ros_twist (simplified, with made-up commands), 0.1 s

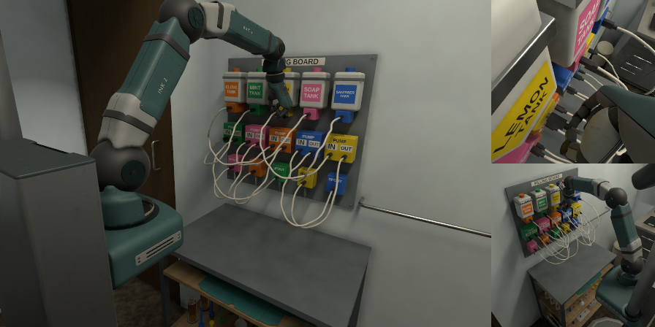R 662 -42 483, 33 56 -76, 0 -80 -60, 0, tips 17 35 106, 19 52 108, 7 45 63. Base. Camera -251 -489 591, 82 50 -28, 53 -85 3

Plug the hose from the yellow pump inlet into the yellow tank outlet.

twist: {linear: {x: 0.035, y: 0.003, z: -0.006}, angular: {x: 0.00, y: 0.00, z: 0.00}}
gripper: {position: 0.000}
thumb: {thumb_x: 0.000, thumb_y: 0.000, thumb_z: 0.000}
index: {index_x: 0.000, index_y: -0.010, index_z: -0.005}
middle: {middle_x: 0.000, middle_y: 0.000, middle_z: 0.000}
cmd_vel: {linear: {x: 0.000, y: 0.000}, angular: {z: 0.00}}
